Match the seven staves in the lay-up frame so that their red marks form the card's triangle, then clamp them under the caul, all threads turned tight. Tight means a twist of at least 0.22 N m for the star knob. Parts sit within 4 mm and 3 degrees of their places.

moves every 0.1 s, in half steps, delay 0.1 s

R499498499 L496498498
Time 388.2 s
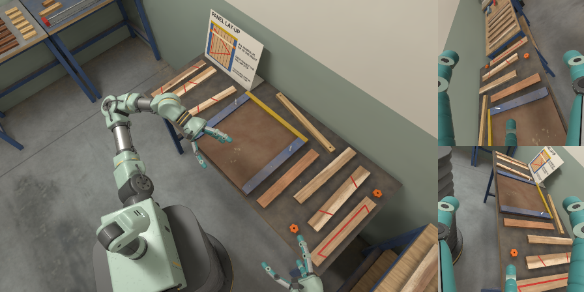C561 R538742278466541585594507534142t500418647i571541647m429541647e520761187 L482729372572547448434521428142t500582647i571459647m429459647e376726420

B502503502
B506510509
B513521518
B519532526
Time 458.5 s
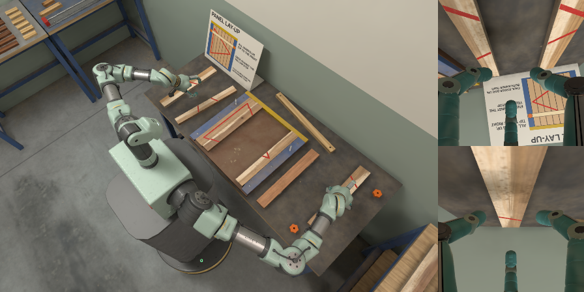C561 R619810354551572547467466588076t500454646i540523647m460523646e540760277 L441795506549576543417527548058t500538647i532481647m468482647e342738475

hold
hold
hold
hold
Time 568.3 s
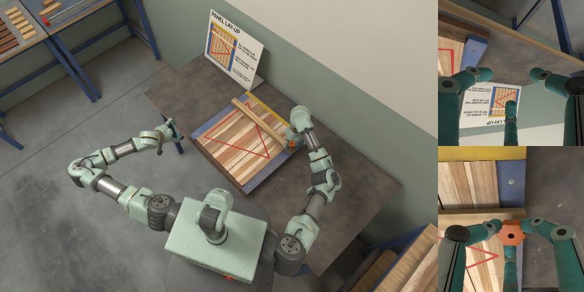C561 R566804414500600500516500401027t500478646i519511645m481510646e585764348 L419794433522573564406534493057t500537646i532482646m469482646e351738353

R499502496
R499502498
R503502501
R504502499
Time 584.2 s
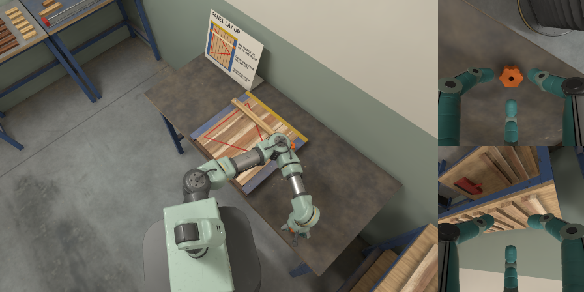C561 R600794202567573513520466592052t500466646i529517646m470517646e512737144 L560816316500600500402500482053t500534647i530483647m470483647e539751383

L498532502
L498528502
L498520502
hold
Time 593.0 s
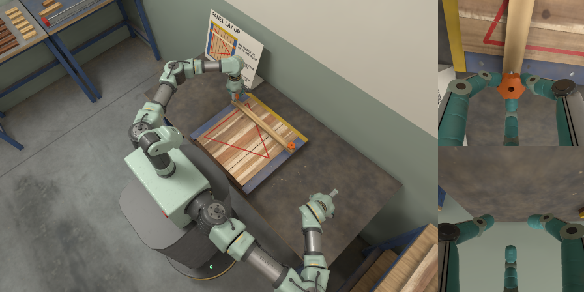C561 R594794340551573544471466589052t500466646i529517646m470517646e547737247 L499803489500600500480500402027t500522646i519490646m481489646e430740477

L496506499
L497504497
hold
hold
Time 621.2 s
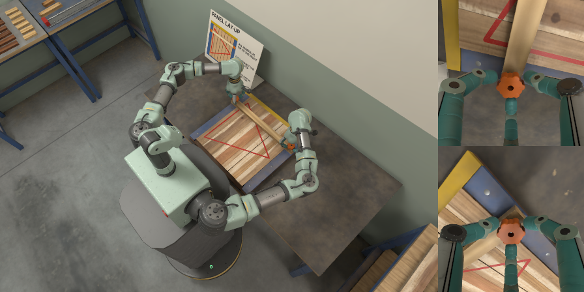C561 R566807413500600500449501414035t500475647i522513647m478513647e559752342 L499807489501600500490500401038t500526647i524486646m476487647e429742477

R498496496500510500500t500515493i480489489m519489490 L500498497500510500500t500500499i499500500m505502500
R498496496500510500500t500522488i472485482m526484483 L498498499500510500500t500490495i487508494m512507494
R498496496500516500500t500520489i475486484m525486484 L498498499500516500500t500483492i478513488m521512488
R498494496500550500500t500520489i475486484m525486484 L498496496501550498500t500481491i477514486m522512486
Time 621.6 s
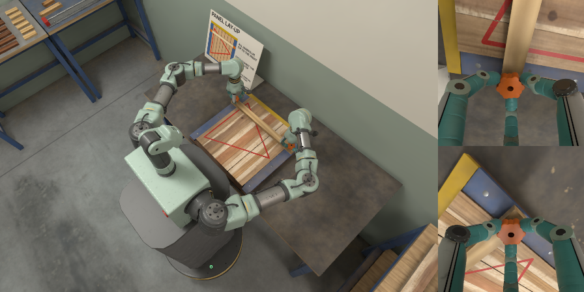C561 R566808413500600500444500417026t500479646i519510646m481510646e559752342 L499807489501600500484500401028t500522646i520489646m481490647e429743477

R497494497500590500500t500520489i474486483m526486483 L498496496501592498500m522512487
R498494496500624500500t500521489 L498496496501624498500
R498494496501640498500t500523488i471484481m529484481 L498494496500640500500
R498494496501644498500t500524487i470484479m530484479 L498494496500646500500i478513487
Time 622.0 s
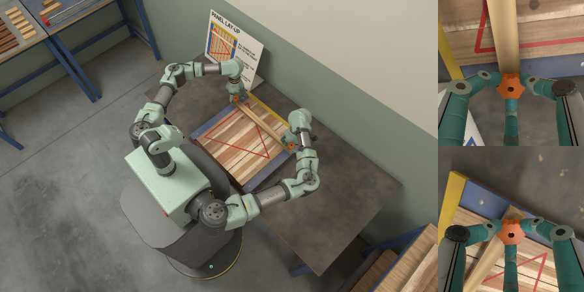C561 R566808413500600500418500442026t500479646i519510646m481510646e560750342 L499807489501600500449500414027t500521646i519489646m482490646e429744476

R498494496500646500500 L498494496500648500500t500480490i475514484m525514484
R498494496500646500500 L498494496501648498500t500478489i472516482m528516482
R497494497500646500500 L498496496501648498500t500475487i470518479m530517479
R497494497500646500500e498468514 L498494496501650498500
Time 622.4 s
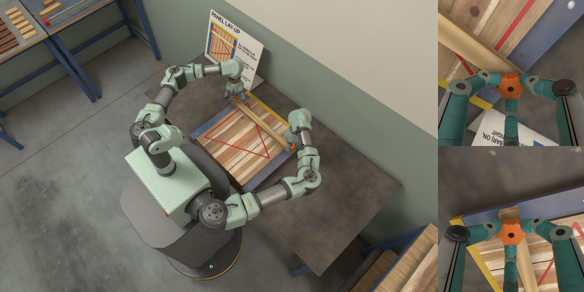C561 R566808413500600500401500517026t500479646i518510646m481510646e561745342 L499807489500600499403500475026t500520646i519489646m482490646e429748476

R497494497500646500500 L498494496500650500500
R497494497500646500500 L498494496500650500500t500476487
R497494497501646498500 L500494494500648500500
R497494497501646498500 L500494494500648500500
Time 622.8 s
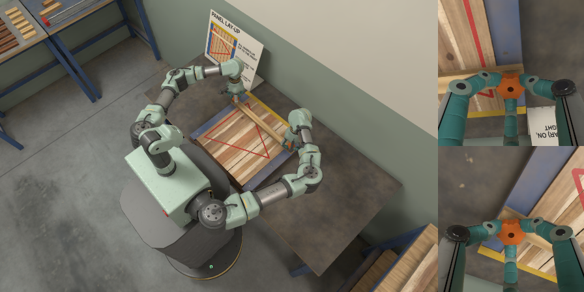C561 R566808413500600499442501581026t500479646i518510646m481510646e561740343 L499808490500600499415500552026t500520646i519489646m482490646e430752475

R497494497501646498500 L500494494500648500500
R497494497502646501500 L500496494500648500500
R497494497502646501500 L500496494500648500500e517532486
R497494497502646501500e494466513 L500494494500650500500
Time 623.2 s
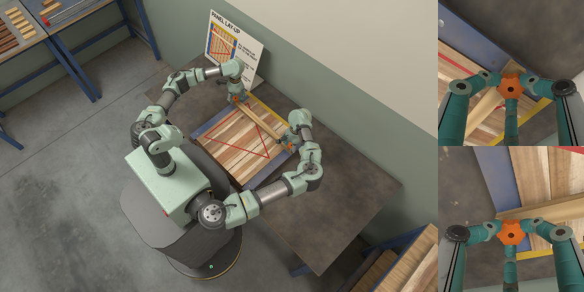C561 R566808413500600499517501599026t500479646i518510645m481510646e561735344 L499808490499600499478500597026t500520646i519490646m482490646e431755474

R497494497500646500500 L497494495500650500500
R497494497500646500500 L497494495500650500500
R497494497500648500500 L497496495500648500500
R497494497500648500500 L497496495500648500500
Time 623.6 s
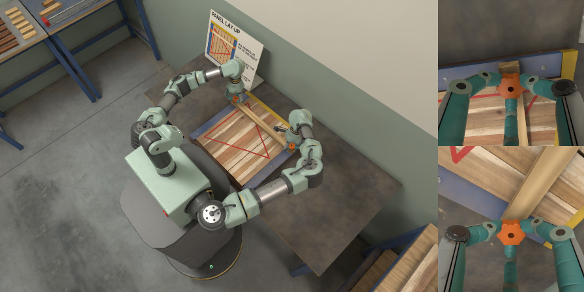C561 R566808413499600499587501550026t500480645i518510645m481510646e560728345 L499808490499600500563500578026t500520646i519490646m482490646e432760472

R497494497500646500500 L497496495500648500500t500477487i470516480m529517479
R498494499500646500500 L497496495500650500500e520530483
R498494499501642498500 L497494495500646500500
R498494499501624498500 L497494495500626500500
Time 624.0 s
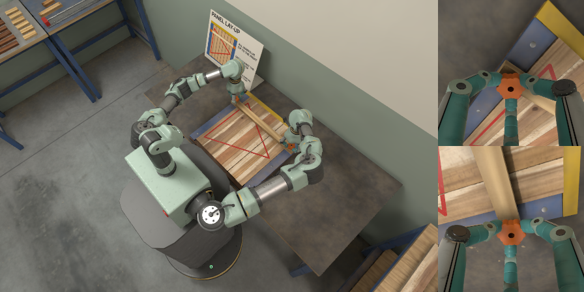C561 R566808413499600500599501483026t500480645i518511645m481510646e559724346 L499808489500600501598500520026t500520646i519490646m482490646e432763471

R500494497501600498500i471483480m531485479 L497494495500602500500
R500494497500582500500 L497494497500582500500t500476487i469517479m529518479
R500494497500572500500 L498494496500572500500e525530477
R500494497500554500500 L497494497500554500500e529536472
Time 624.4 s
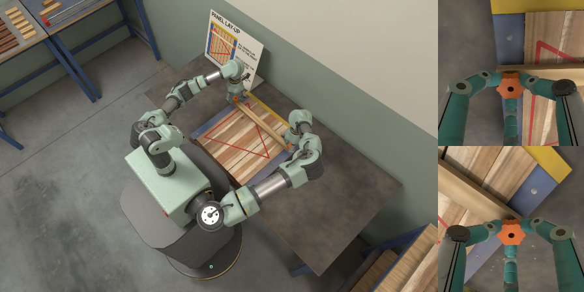C561 R566808413499600500571501430026t500480645i518510646m481511646e558720348 L499808489500600501591500459026t500520646i519490646m482490646e434767469

R500494497500534500500 L497494497500534500500
hold
Li470516480m529517480
Lt500482491i477513486m522513486
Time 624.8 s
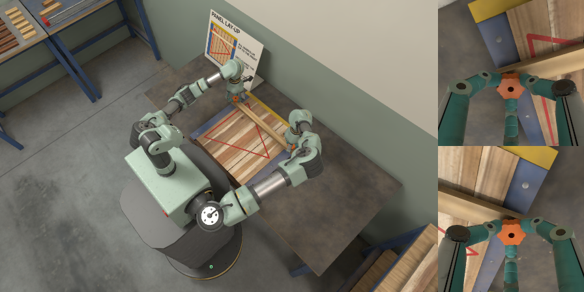C561 R566808413499600500553501415026t500480645i519510646m482511646e557718349 L499808489501600500579500439026t500520646i519490646m482490646e436771466

Lt500481491i476513485m524514485
Rt500521489i473484483m528486482
R500494497501498498500t500510496i487492494m514493494 L495496496502498501500t500491497i488506495m511507495
R500494497501494498500t500499500i500500501m500500501 L495496496500496500500t500500499i500499500m500500501
R500494497501492498500t500498500i501501500m499501500 L498496496500492500500t500501500i501499500m499499500
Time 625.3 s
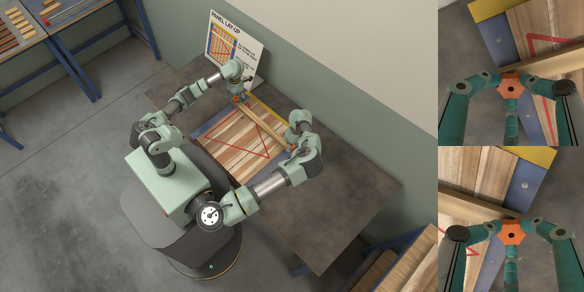C561 R566808413499600500552501415027t500479646i519511646m481511646e557718349 L499808489500600501579500439027t500521646i520489646m481490646e436771466

R498496496500490500500t500497499i502501499m498501499 L498496496500490500500t500502500i502498500m498499500
R498498496500490500500t500497500i503501499m498502499 L498496496500490500500t500503499i502498499m497498499
R498498496500488500500t500490500i509505499m492505499 L497496497500490500500t500510500i508495500m491495500
R497498497500460500500t500490501i509505500m491506500 L497496497500462500500t500512500i509495500m490494500
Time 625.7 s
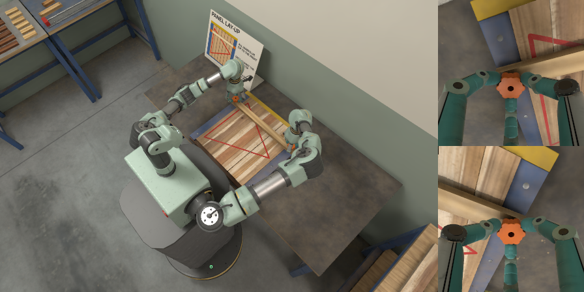C561 R566807413500600501556501417034t500475646i522512646m478512646e557719349 L499808489500600500582500443034t500524646i522487646m479488646e436771466

R497498497500420500500i507505501m493504501 L498496496500422500500t500509501i507496501
R497498497500384500500t500496501e507534498 L500496497502384501500i503498500
R500498497500364500500 L500496497500364500500
R500498497500356500500t500499500 L500496497500356500500e499478510
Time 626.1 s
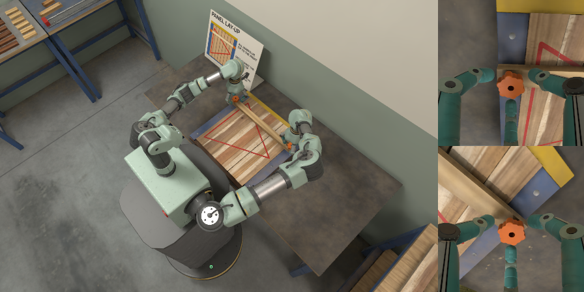C561 R566807413499600500585501447053t500466647i529517647m470517647e558721347 L499808489500600501598500480053t500535647i530483647m470483646e435769467

R500498497500354500500i501500500 L497496497500354500500
R498498496500354500500 L498496496500352500500
R498498496500354500500 L497496497500352500500
R498498496500354500500 L498494499500352500500
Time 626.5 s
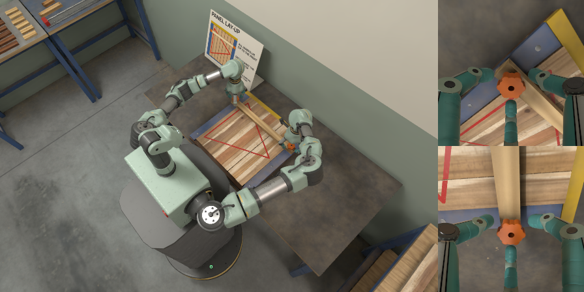C561 R566807413499600500597501523054t500465647i530517647m470517647e560727346 L499808489499600500583501555054t500535647i530483646m469482646e433765470

R500498497500352500500 L498496499500354500500e502478507
R500498497500352500500 L498496499500354500500
R498496499500352500500 L497498497500352500500
R497498497500354500500 L498496496500352500500
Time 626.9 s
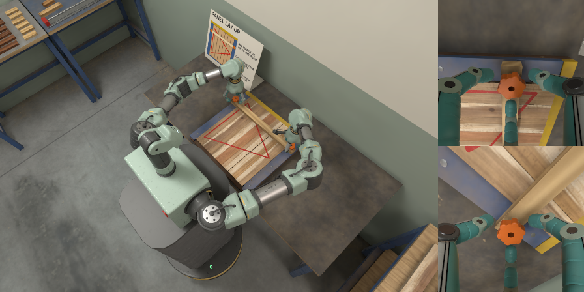C561 R566808413499600499552501585054t500465647i530517647m470517647e561732344 L499808489499600500520501598054t500535647i530483646m469482646e432761472

R497496497500354500500 L500496497500352500500
R500498497501354498500 L500496497500352500500
R500498497500352500500 L498496499500352500500
R500498497500352500500e497528503 L498496496500354500500e505482504
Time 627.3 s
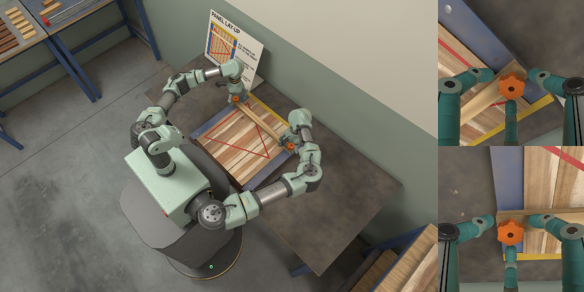C561 R566807413500600500466500594054t500465647i530517647m470517647e561739343 L499808489500600499435500576054t500535647i530483646m469482646e431756474

R497498497500352500500 L498496496500354500500
R497496497500354500500 L498496496500354500500
R498498496500354500500 L498496499500352500500
R500496497500354500500 L498496499500352500500
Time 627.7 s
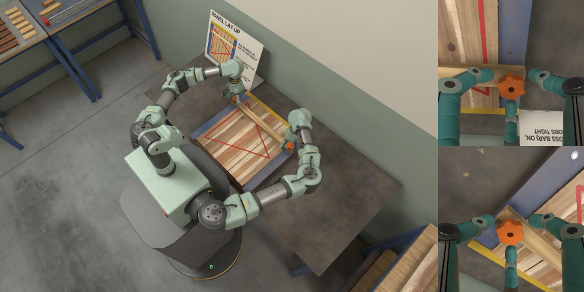C561 R566808413500600499414500551054t500465647i530517647m470517647e561742343 L499808489500600499402500518054t500535647i530483646m469482646e430754474

R500498497500352500500 L498496499500352500500
R498498499500352500500 L500496497500352500500
R497498497500352500500 L498496496500354500500
R497496497500354500500 L498496496500354500500
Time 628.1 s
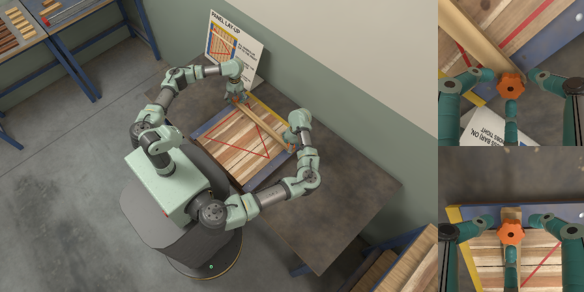C561 R566808413500600500403500474054t500465647i530517647m470517647e560747343 L499807489500600500419500442054t500535647i530483646m469482646e429749475

R498496496502354501500 L498496496500354500500
R500496497502384501500 L498496499500384500500
R500498497500428500500 L498496499501426498500
R500498497501466498500
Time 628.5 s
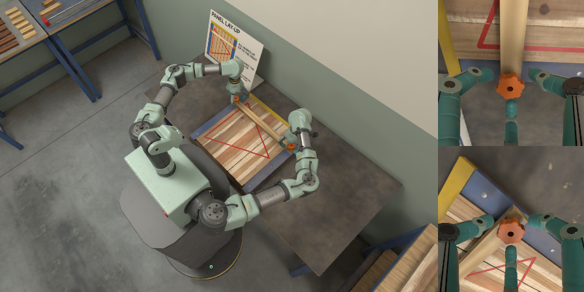C561 R566807413500600500445500417054t500465647i530517647m470517647e559751342 L499807489500600500477500403054t500535647i530483646m469482646e429745476

hold
L498496496500498500500
R497498497500500500500
hold
hold
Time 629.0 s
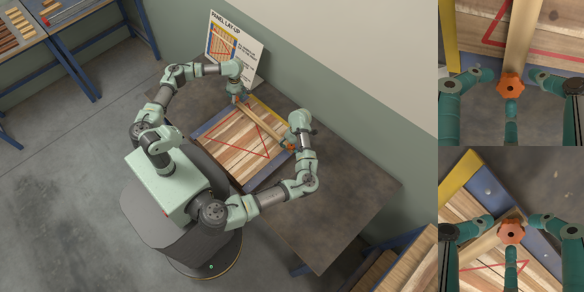C561 R566808413500600500453500412054t500465647i530517647m470517647e559752342 L499807489501600500486500401054t500535647i530483646m469482646e429745476

hold
R500496497500504500500t500506500i495497500m506497500 L500496500500502500500t500494500i495502500m505503500
R500494497500506500500t500512500i489494500m511494500 L500496500500506500500t500488500i490506500m510506500
R500494497500508500500t500512500m511494500 L500496500500508500500t500488500i490506500m510506500
R500496497500510500500t500510500i490494500m507496500 L498498499500510500500t500489500i490506500m510506500
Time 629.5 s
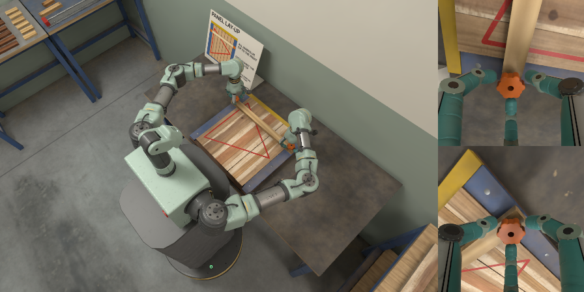C561 R566807413500600500451500413039t500473647i524514647m476514647e559752342 L499807489501600500484500401040t500527647i525486647m475486647e429745476

R500496497500510500500t500507497i491495496m509494496 L498498499500510500500t500493498i492504497m508505497
R498496499500510500500t500515493i482489490m519489489 L498498499500510500500t500485493i482510491m518510491
R498498499500510500500t500523487i472484481m529483480 L498498499500510500500t500476486i473516481m528515481
R498496499501516498500t500524487i472484481m529483480 L498496499500516500500t500475486i472517481m528515481e507512495
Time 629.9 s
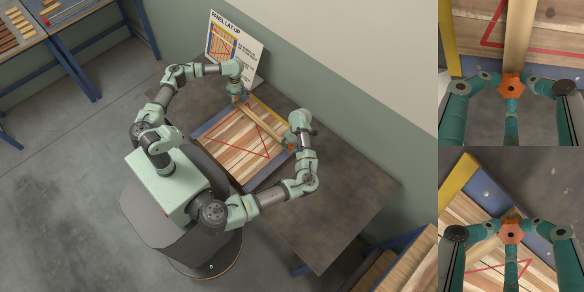C561 R566808413500600500446500416027t500478646i519510646m482511646e559751343 L499808489501600500479500402027t500522646i518489646m481490646e429745476

R497494497501552498500t500524487i472485481m528482480 L498496499501548498500i473517480m528515481
R497494497501592498500 L498494499501584498500
R497494497502628501500 L498494499501614498500i473518481
R497494497502644501500i472485481 L498494499501630498500
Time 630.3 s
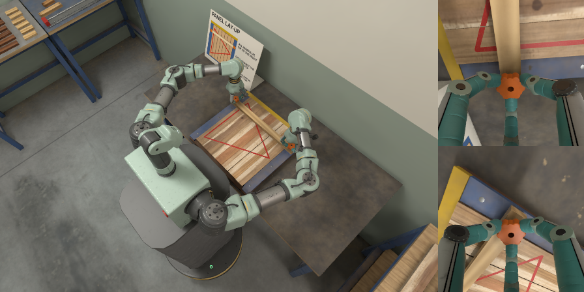C561 R566808413501600500424501435026t500479645i518510645m482511645e560750342 L499808489501600499454500411026t500521646i518489645m482490645e429747476

R497494497500650500500 L498494499500636500500
R497494497500650500500 L498494499500638500500
R498494499500650500500 L500494497500636500500
R498494499500652500500 L500494497501636498500
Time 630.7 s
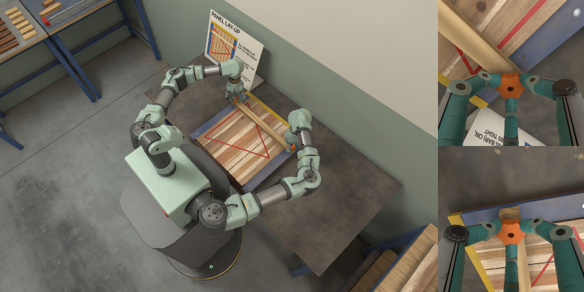C561 R566808413501600500400501509026t500479645i518510645m482511645e560746342 L499808490500600499407500464026t500521646i518489645m482490645e429750475

R498494499500652500500 L500494497501636498500
R498494499500652500500m527481480 L500494497501638498500
R498494499500652500500 L500494497500638500500
R498494499501652498500 L500494497500638500500i474519481m527515482e516528488
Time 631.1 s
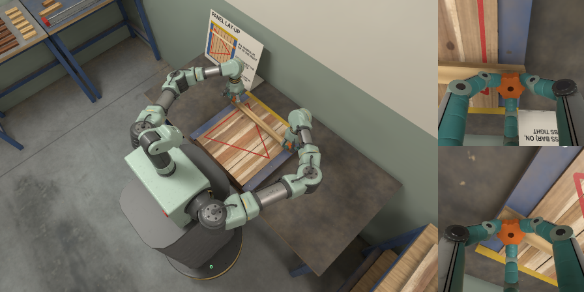C561 R566808413500600499446501584026t500478645i518510645m482511645e561740343 L499808490500600499410500544026t500521646i518489645m482490645e430754474

R498494499501652498500 L500494497500636500500
R498494499500646500500 L498496496500634500500
R498494499500626500500 L497494497500616500500
R498494499500604500500 L497494497500596500500
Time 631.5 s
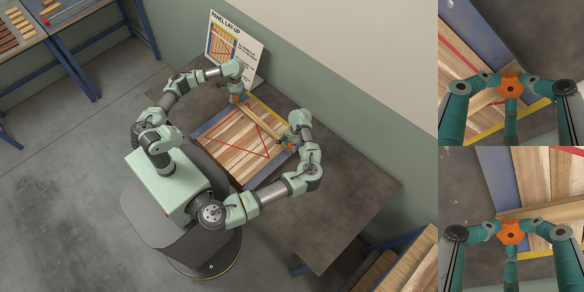C561 R566808413500600499522501598026t500478645i518510645m482511645e561735344 L499808490499600499461500592026t500521646i518489645m482490645e431758473

R500494497500586500500e495478512 L497494497500580500500
R500494497501576498500 L497494497500572500500
R500494497501572498500t500524487i472486482m527480480 L497494497501570498500
R500494497501570498500 L497494497501568498500
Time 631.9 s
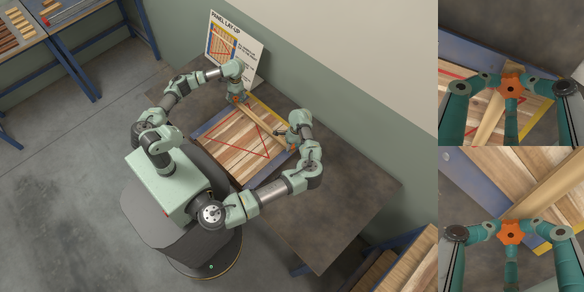C561 R566808413500600499562501579026t500478645i518510645m482511645e561732344 L499808490499600500502500600026t500521646i518489645m482490645e432759472

R500494497500570500500 L497494497500568500500
R500494497500570500500 L497494497500568500500i475521481
R498494499500572500500 L497494497500570500500
R497494497500570500500 L497494497500568500500
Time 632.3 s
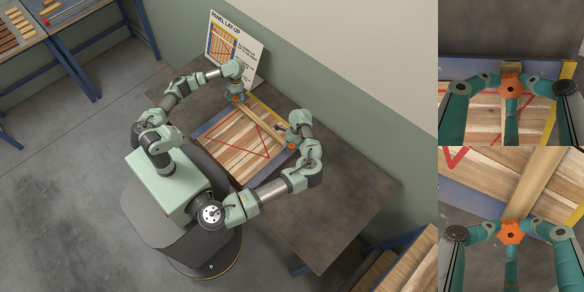C561 R566808413500600499584501555026t500478646i518509645m483511645e560730345 L499808490499600500533500594026t500521646i518488645m482490645e432761472

R497494497500558500500 L497494497500556500500
R498494499500544500500i471487481m525478480 L498494499500542500500
R498494499501532498500 L498494499500532500500
R498494499501528498500 L498494499500526500500i477523481m529513482e514510491
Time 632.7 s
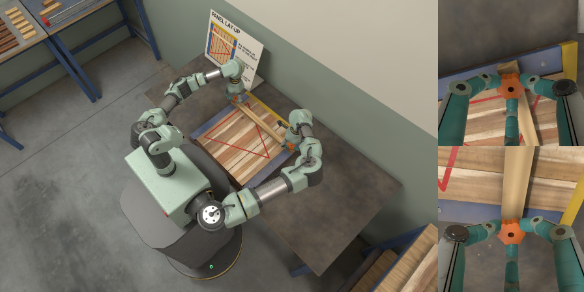C561 R566808413499600499596501528026t500478645i519509645m483512645e560728346 L499808490499600500559500581026t500521646i517488645m481491645e432762471

R498494499501526498500 L498494496500524500500
R498494499500526500500i470489481m524477480 L498494496500524500500
R498494499500524500500 L498494496500524500500i478524481m530512481
R498494499500524500500 L500494497500526500500
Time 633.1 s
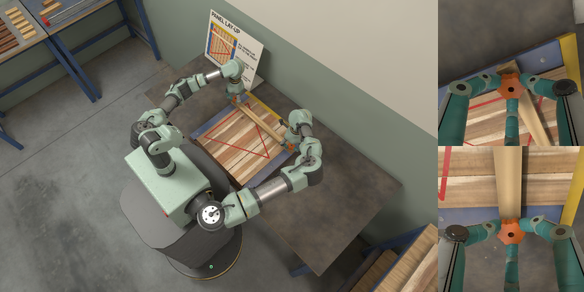C561 R566808413500600500599500513026t500478646i519509645m483512645e560727346 L499808490499600500569500572026t500521646i516488645m480491645e433763470

R498494499500526500500 L500494497500526500500
R498494499500526500500i469490481m523476481 L500494497500526500500
R497496497500494500500 L497496497500494500500
Li479525481m530510482
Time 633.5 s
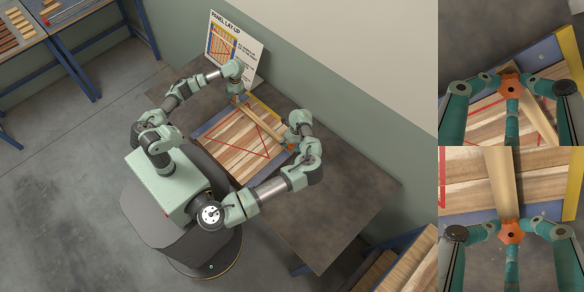C561 R566808413499600499600501503026t500478645i519509645m483512645e560726346 L499808490499600500577500564026t500521646i516488645m480491645e433764470

hold
R498496496 L497496497
Rm525476480
L497496497500510500500
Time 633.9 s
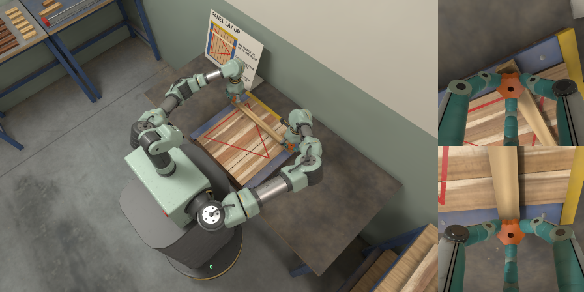C561 R566808413500600500599501511026t500479645i518510645m482511646e560727346 L499808489499600500571500570026t500521646i518489645m482490645e433764470

L497496497500530500500
L497496497500548500500
L497496497500560500500
L497496497500564500500i479526481
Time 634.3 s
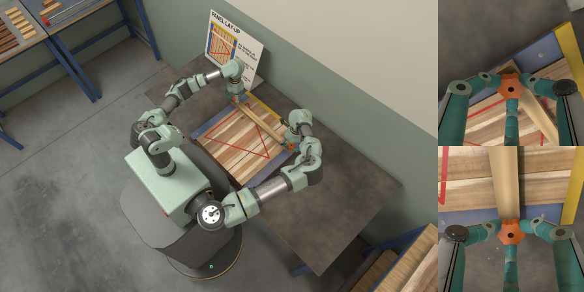C561 R566808413500600499599501511026t500479645i518510645m482510646e560727346 L499808490500600500583500556026t500521646i517488645m481491645e433764470

L497496497500566500500
L498496496500560500500
L498496496500548500500i481527481m532508482
Rt500524486i471488482 L498496496500538500500
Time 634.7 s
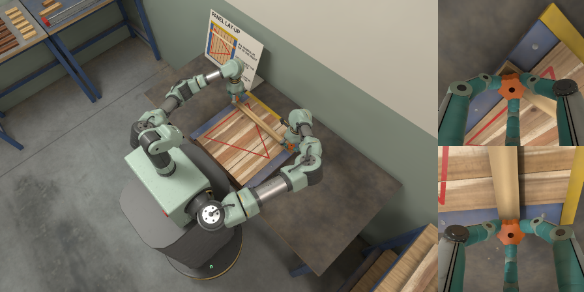C561 R566808413500600499599501511026t500479645i518510645m482510646e560727346 L499808490500600500595500531026t500522646i515488645m479493645e433765470

L500496494502530501500t499475486i482528481m533506482
R498496496500500500500 L498496496500498500500
hold
Li483529481m533505482
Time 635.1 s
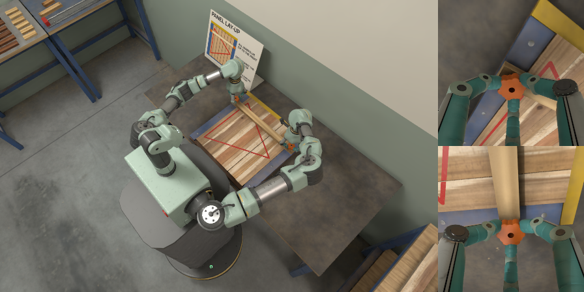C561 R566808413500600499599500511026t500479645i518510645m482510646e560727346 L499808490500600500597500523026t500522646i515488645m479492645e434766469

hold
hold
L497496497500518500500
L497496497500532500500t499476486i482530480m532506482
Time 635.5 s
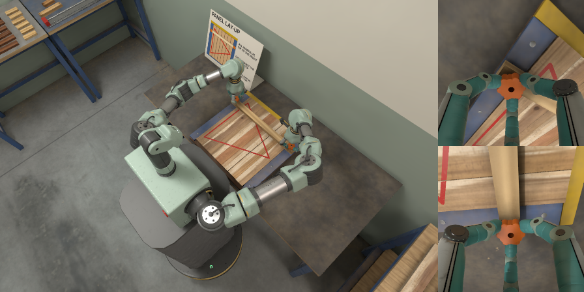C561 R566808413500600499599500512026t500479645i518510645m482510646e560727346 L499808490500600500597500526026t500522646i516488645m480491645e433766469

L497496497500532500500
L498496496
Rt500524487i472489482m525476479
Lt499475487m534503482
